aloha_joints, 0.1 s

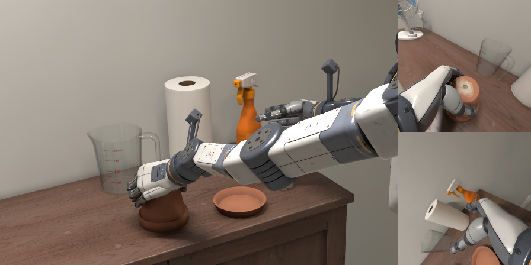R joints -39 46 8 126 148 52 0, 401 -389 988, 97 10 -20, 5 -97 -25, 96, tips 15 -12 123, 21 106 124, 4 106 125, -13 107 122, -28 104 102. L joints 57 -18 -78 26 16 -25 105, 587 -193 878, 17 -64 -75, -97 -25 0, 77, tips 16 0 124, 21 -91 125, 4 -94 125, -12 -93 121, -28 -94 108. Torso joints 641. Camera 58 988 1534, 32 -87 -38, -94 -32 -5
[0.992, -0.318, -1.367, 0.452, 0.281, -0.432, 1.834, 0.80, 0.016, 0.000, 0.124, 0.021, -0.091, 0.125, 0.004, -0.094, 0.125, -0.012, -0.093, 0.121, -0.028, -0.094, 0.108, -0.684, 0.808, 0.141, 2.208, 2.583, 0.914, -0.006, 1.00, 0.015, -0.012, 0.123, 0.021, 0.106, 0.124, 0.004, 0.106, 0.125, -0.013, 0.107, 0.122, -0.028, 0.104, 0.102, 0.641]

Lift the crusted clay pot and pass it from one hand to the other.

[0.992, -0.317, -1.367, 0.453, 0.282, -0.433, 1.833, 0.63, 0.016, -0.025, 0.123, 0.021, -0.079, 0.126, 0.004, -0.088, 0.125, -0.012, -0.090, 0.122, -0.027, -0.089, 0.110, -0.683, 0.808, 0.141, 2.208, 2.583, 0.915, -0.006, 1.00, 0.015, -0.012, 0.123, 0.021, 0.106, 0.124, 0.004, 0.106, 0.125, -0.013, 0.107, 0.122, -0.028, 0.104, 0.102, 0.641]
